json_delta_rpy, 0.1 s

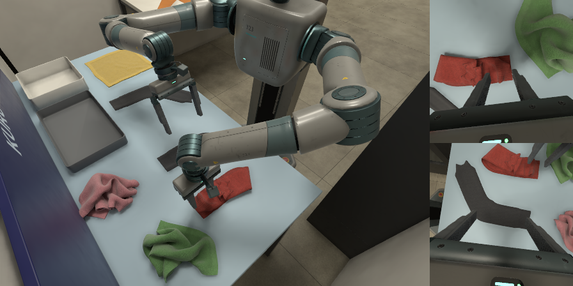R 518 -46 150, 5 34 -94, 99 -16 0, 125. L 666 165 58, -5 0 -100, 99 -16 -5, 56. Base. Camera 897 411 765, -48 -40 -79, -64 77 0

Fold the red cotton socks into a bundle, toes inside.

{"left": {"position": {"x": 2.3, "y": -0.1, "z": -4.0}, "grip": 0.38}}
